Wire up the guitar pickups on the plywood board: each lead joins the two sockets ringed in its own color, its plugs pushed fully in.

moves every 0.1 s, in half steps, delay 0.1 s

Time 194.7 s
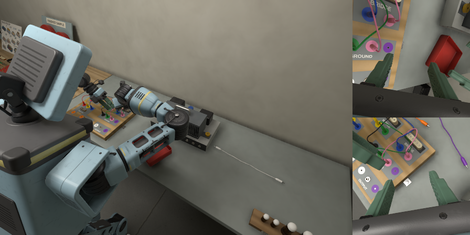C544 R423677445472582550588500548060e500634370 L402685452556581481572442463060e295633445

R560462436499494499500 L554510499430454519500
R562460437e546476417 L554508499430456521500
R560460439500496500500 L554506499430458524500
R556462440500496500500 L554506499432462527500
R552468444500496500500 L552510498434464532500e584520499
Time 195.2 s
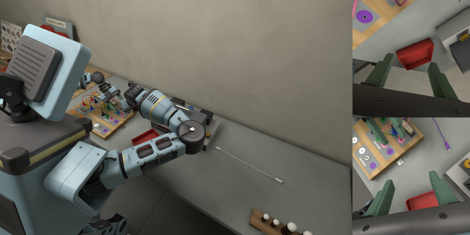C544 R440665428471582549586500551060e512629349 L416687452554570454584457533060e315639448

R546470455500496500500 L545506499442470529500e575518496
R535476465 L535504500455478525500e560528491
R518486481 L518502499475488515500
L506502500
hold
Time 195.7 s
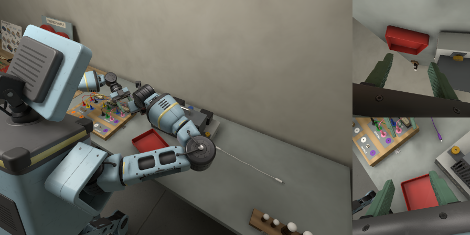C544 R450658417469582549585500553060e517628333 L427688451551558436577501563060e332645447

hold
hold
hold
B503498500
B513493500
B528487500
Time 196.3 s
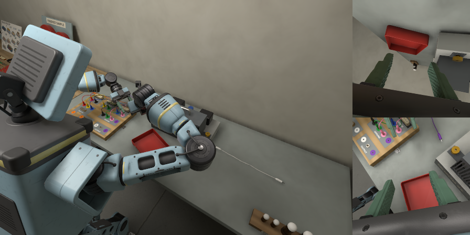C544 R450658417469582549585500553060e517628333 L427688451552558437577500564060e332645447

B540481500
B548477500
B551476500
B547477500
B539481500
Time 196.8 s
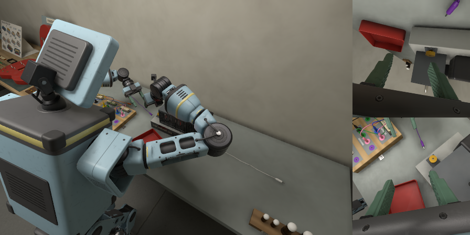C544 R468658433469582549585500553060e535628349 L445688467552558437577500564060e350645463

B527487500
B513494500
hold
R493496493
hold
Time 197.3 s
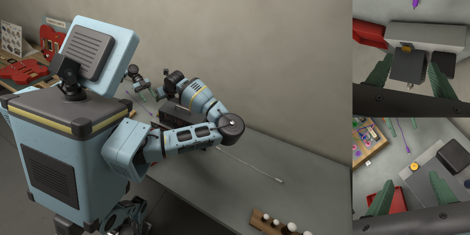C544 R479658443469582548584500554060e545628358 L455689477552558437577501563060e360645472

hold
hold
hold
hold
hold
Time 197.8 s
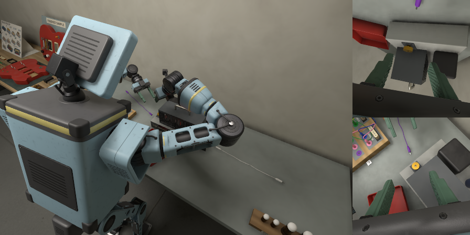C544 R478658442469582549585500553060e545628358 L455688476552558437577500564060e360645472

hold
L496528501500498500500
L491556503
L490576504500498500500
L494580503
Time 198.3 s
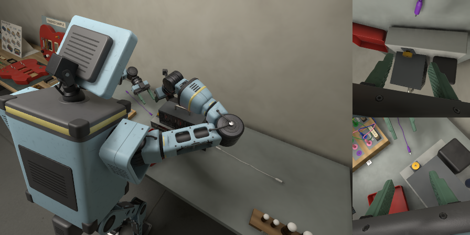C544 R478658442469582549585500553060e545628358 L454694477552558437577500564060e359648471

L497574500
L500556500
L500530500
hold
hold
